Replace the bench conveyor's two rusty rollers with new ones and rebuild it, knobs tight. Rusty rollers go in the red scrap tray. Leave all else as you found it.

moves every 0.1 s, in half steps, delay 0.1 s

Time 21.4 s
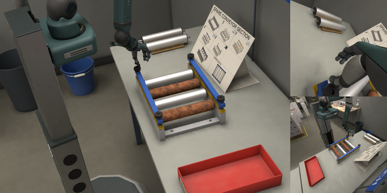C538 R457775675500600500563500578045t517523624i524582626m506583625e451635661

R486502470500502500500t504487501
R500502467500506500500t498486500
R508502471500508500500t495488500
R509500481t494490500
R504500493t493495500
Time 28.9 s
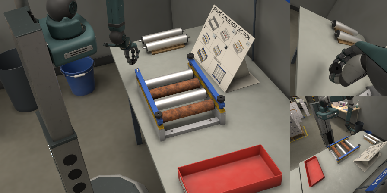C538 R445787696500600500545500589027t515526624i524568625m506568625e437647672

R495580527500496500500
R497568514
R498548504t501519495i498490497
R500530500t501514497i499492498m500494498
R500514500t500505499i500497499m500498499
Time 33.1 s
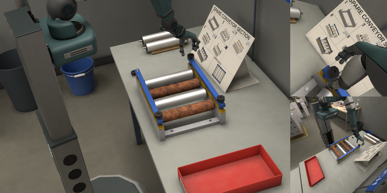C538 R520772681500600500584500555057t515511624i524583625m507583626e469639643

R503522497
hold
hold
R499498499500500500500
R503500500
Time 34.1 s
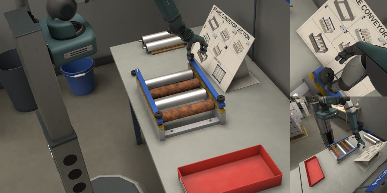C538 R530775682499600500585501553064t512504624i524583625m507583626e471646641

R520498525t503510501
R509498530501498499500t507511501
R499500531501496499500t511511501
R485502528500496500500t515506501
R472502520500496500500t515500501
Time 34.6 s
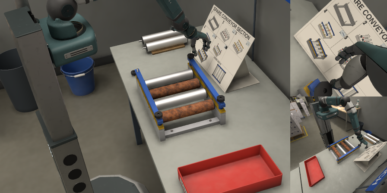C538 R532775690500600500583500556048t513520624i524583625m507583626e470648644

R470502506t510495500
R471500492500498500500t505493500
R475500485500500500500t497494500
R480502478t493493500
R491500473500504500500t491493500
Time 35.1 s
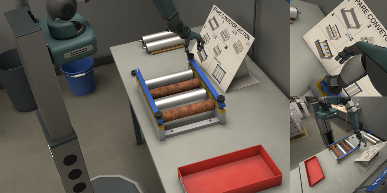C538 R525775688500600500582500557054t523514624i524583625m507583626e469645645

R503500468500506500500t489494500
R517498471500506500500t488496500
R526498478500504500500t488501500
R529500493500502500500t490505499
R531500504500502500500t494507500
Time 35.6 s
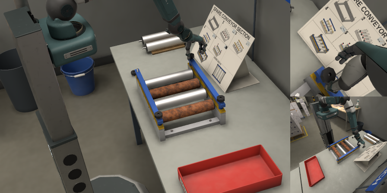C538 R529775682500600500585500552064t511504624i524583625m507583626e471645641

R528500515500500500500t498508500
R522498523500498500500t502508500
R507500529500496500500t505507500
R496500528500496500500t507505500
R485500525500496500500t510503501
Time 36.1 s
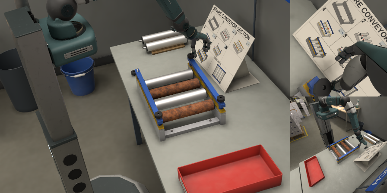C538 R533775688500600500584500554053t506515623i524583625m507583626e470648643

R475502520500494500500t511499501
R469502507t511495501
R466502496t508492501
R471504483t505489501
R477504475t501488501
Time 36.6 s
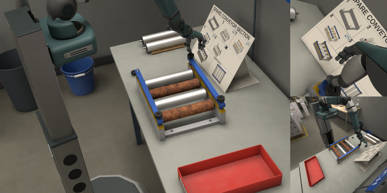C538 R526775690500600500582500557050t522518624i524583625m507583626e469645645

R487502468500502500500t497488501
R500502467500504500500t494490500
R514502471500506500500
R523500478500506500500t491498500
R529500490t490502500
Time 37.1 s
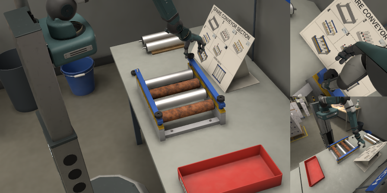C538 R527775682500600500585500553067t521501624i524583625m507583626e470644642

R531500501500502500500t491506500
R528500512500500500500t493510500
R522498523t497513500
R512498530500496500500t502514500
R499498531500496500500t507513501
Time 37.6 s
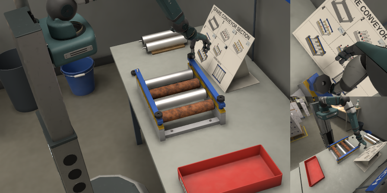C538 R533775686500600500584500554060t504508623i524583625m507583626e471648642

R485500528501496499500t511509501
R472502520500496500500t512503501
R469504507500496500500t512498501
R470504495t509493501
R472504482t506491501
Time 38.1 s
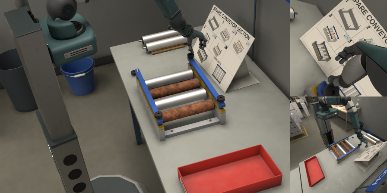C538 R528774690500600500582500557047t519521624i524583625m507583626e469646645

R477502475t502489501
R488502470500504500500t497488501
R498502469t494489500
R501502477500502500500t492491500
Rt491495500
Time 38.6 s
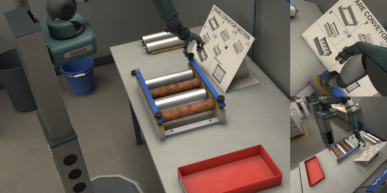C538 R525775684500600500584499555061t523506624i524583625m507583626e470644643

Rt490499500
R500500500499500501500t490502500
Rt491504499
R501500499500500500500t493506499
Rt495507499
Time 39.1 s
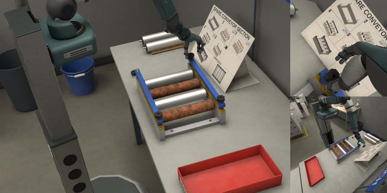C538 R525775684500600500584500554063t513505624i524583625m507583626e470644643

Rt496508500
Rt498508500
Rt499509500
R506498500t500509500
R516498493500502500500t501510500
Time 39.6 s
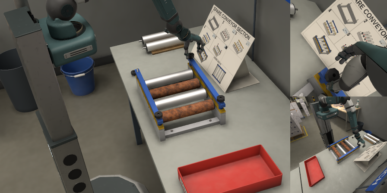C538 R525775683500600500584500554062t511506624i524583625m507583626e470644643

R526496490500504500500t502511500
R531496495t502512500
R532498505501502499500t503513500
R528498518t505513500
R519498526500498500500t507511500
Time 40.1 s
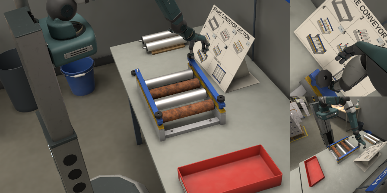C538 R532775683500600500585500552055t508513624i524583625m507583626e471646641

R506498530500496500500t509507501
R493500528500496500500t509501501
R484500523500496500500t508497501
R477500516500496500500t502493500
R473500506500496500500t498491500
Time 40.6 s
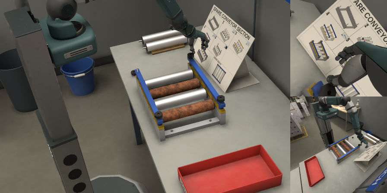C538 R530774690500600500583500556049t519519624i524583625m507583626e469647644

R470502495t497490500
R474502483500500500500t496490500
R480502472500502500500t494488500
R491502467500504500500t492488500
R504502466500504500500t489490499
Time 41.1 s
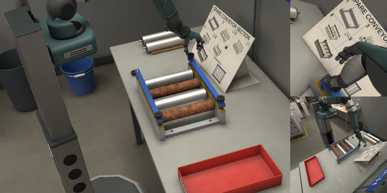C538 R524774686500600500583500555059t522509625i524583625m507583626e469644644

R518500475500504500500t488495499
R526498484500504500500t490501499
R530498494500504500500t493504500
R531498504t496506500
R528500515t499508500
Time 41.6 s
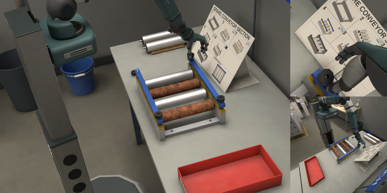C538 R531774682500600500585500552065t508502623i524583625m507583626e471645641

R519500523500498500500t502509501
R506498530500496500500t505510501
R495498530500494500500t509509501
R483500526500494500500t512506501
R474502519500496500500t513501501
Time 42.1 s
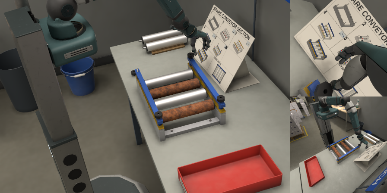C538 R532774690500600500583500556050t509518623i524583625m507583626e470647644

R467504506500498500500t511496501
R468504492t508493501
R474504481500500500500t505491501
R481502474500502500500t500491501
R494500470500504500500t497493500
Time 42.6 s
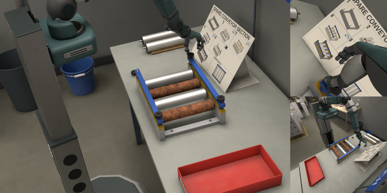C538 R525774688500600500583500556056t524512625i524583625m507583626e469644645

R500502470500504500500t493501500i500499500m500499500
R492500477t492512499i499496500m500496499
R482500484t495520499i499493500m500493499
R482500489t498523496i499491499m500491498
R488500492t500519496i499492499
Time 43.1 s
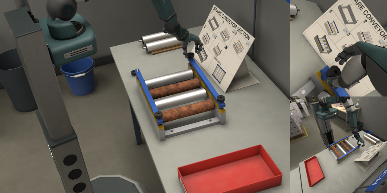C538 R522774682500600500584500555041t516521624i523576625m507577624e469641643

R496500496t498494500i501501500m500501501
Rt498488502i501504501
Rt498486502
Rt499494500
Rt500510500i500491500m500491500
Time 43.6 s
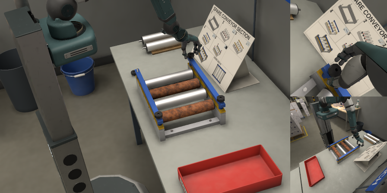C538 R521774681500600500584500555049t514513625i524577626m507577625e469641643

Rt501515500i500488500m500488500
Ri500487500m500488500
Rt500510500i500494500m500494500
Rt500503499i500498499m500499499
Rt501511497i499496498m499495497
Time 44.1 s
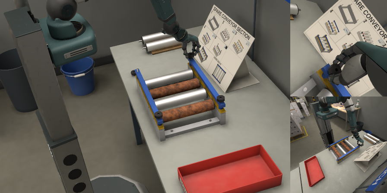C538 R521774681500600500584500555029t515523625i524567626m507568626e469641643

Rt502519494i498491497m499491496
R500500500t502523493i498490497m499489496
R500496500
R500482500i499489497
R497472500
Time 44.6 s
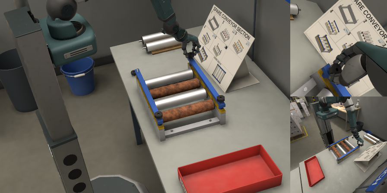C538 R521773681500600500584500555027t515525624i524566625m506567625e469639643

R489468502
R474470508500496500500
R451478515500492500500
R436488522500490500500
R438494522500490500500
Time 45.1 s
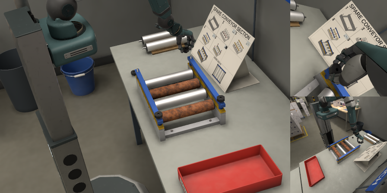C538 R512766684500600501581499559026t515525624i524566625m506567625e465631645

R448498518499490501500
R458502514499492501500
R463512513500494500500
R457532515500492500500
R453556517500492500500
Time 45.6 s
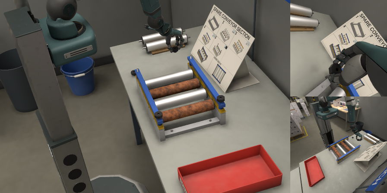C538 R499769688500600500576500565026t515525624i524566625m506567625e461632650

R456578517500492500500
R460592516500492500500
R464596514500492500500
R469594510t500521494m500489496
R480582505501498501500
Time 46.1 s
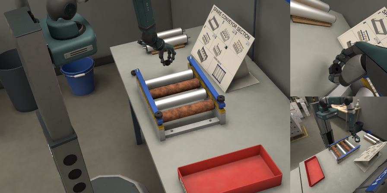C538 R489793692500600500571500570026t515525624i524566625m506567625e459654657

R491564503501498499500
R496544501
R497528500t501514497i499493499m500493498
R500512500t500503500i500498500m500498500
Rt500498500i500502500m500501500
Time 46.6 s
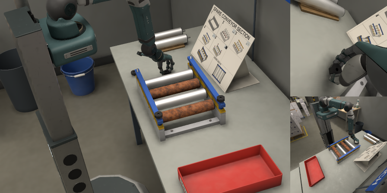C538 R488804692500600500570500571028t514524625i525566626m506568625e458665657

Rt500497500i500504500m500504500
Rt500495499i500508499m500507499
Rt501493500i499509500m500509500
Rt501495500i499506500m500505500
Rt501498500
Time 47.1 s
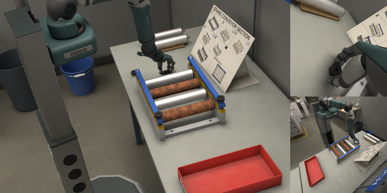C538 R488804692500600500570500571044t515517624i524575625m506576625e458665657

hold
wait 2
R500484500t500498500i500503500m500502500
R502464496t500496500i500505500m500504500
R509448483500504500500m500504500
R518438467499508501500t500497500m500503500
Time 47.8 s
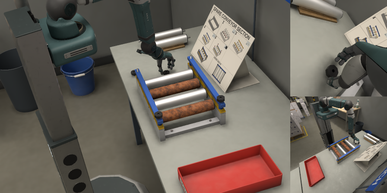C538 R489797691501600500571499570050t515515624i524580625m506579625e460658657

R527432450499512501500t500498500
R533428436500516500500t500498500i500501500m500501500
R538426429500518500500m500501500
R539428428499518501500i500501500m500501500
R542432425499520501500i500501500m500501500
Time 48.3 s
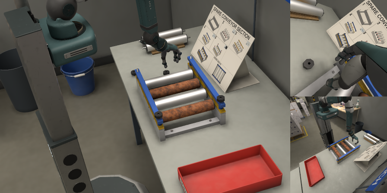C538 R497778674500600500581500559054t515512624i524581625m506581625e466638646

R545438420500520500500t500499500i500501500m500501500
R547450413500522500500
R549460408499522501500
R551470406499524501500
R554480403500524500500i500501500m500501500
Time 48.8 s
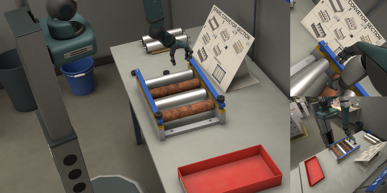C538 R510765651500600500591500541056t515511624i524582625m506582625e472625630

R555492400499524499500
R555498400499524499500
R553502399500524500500
R553502399500524500500
R552504400500522500500
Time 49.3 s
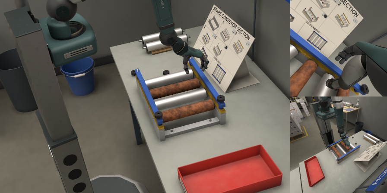C538 R525764625500600501598500519056t515511624i524583625m507583625e477626612

R552508400499522499500
R550510399499520499500
R552510400500520500500
R549512406500520500500
R544514412500516500500
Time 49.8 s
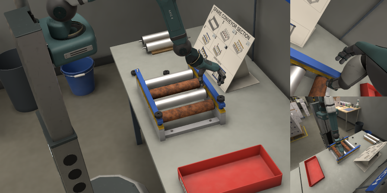C538 R539767600500600501600500499056t515511624i524583625m507583625e481631596

R532520432499512499500
R522528453499508499500
R511534476
R505534490
R500520497
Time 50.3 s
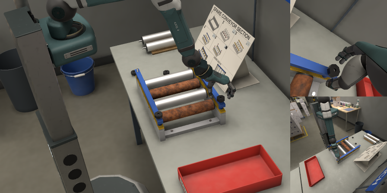C538 R544775589500600500600500492056t515511624i524583625m507583625e483640590

R499506499
hold
hold
R525500485500502500500
R546500473500506500500
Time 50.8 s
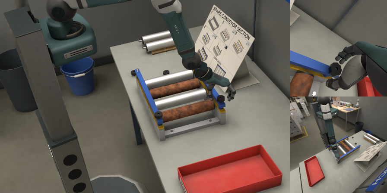C538 R546775588500600500600500492056t515511624i524583625m507583625e483642589

R543500473
R536498483500502500500
R533498494t501508500
R532498505t503510501
R528498518500498497500t507511501
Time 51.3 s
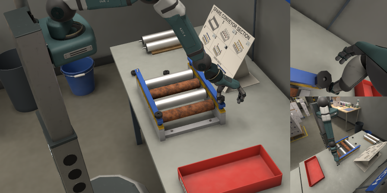C538 R555775584499600500599501490063t507505623i524583625m507583625e483646588

R519498526499496499500t511511501
R505500531500496500500t514507501
R492502532500496500500t513500501
R479502522t510496501
R471502513500498500500t506493500
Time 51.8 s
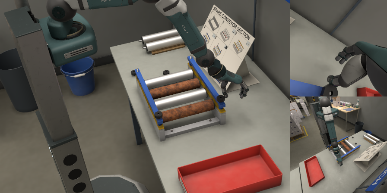C538 R556775592500600500600500494049t521519624i524583625m507583625e484646592

R472500505t501493500
R470500495500502500500t497491500
R474502483500504500500t495491500
R482502475500504500500t494491500
R495500472500506500500t492494500
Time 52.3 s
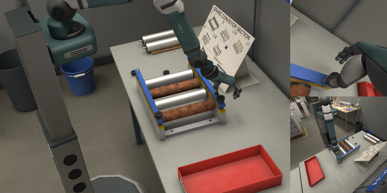C538 R550775590500600500600500492059t524509624i524583625m507583625e483643591

R507500469t491497500
R519498474500504500500t490502500
R528498483t491506500
R533498494t493510500
R532498505499498499500t497511500
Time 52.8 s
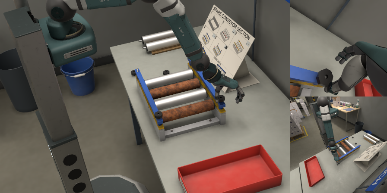C538 R554775584500600500599500489066t509502623i524583625m507583625e483645588

R526498517499496499500t502512500
R519498526500496500500t507512501
R507500531500496500500t511509501
R493502534500494500500t513503502
R481502526t513497501
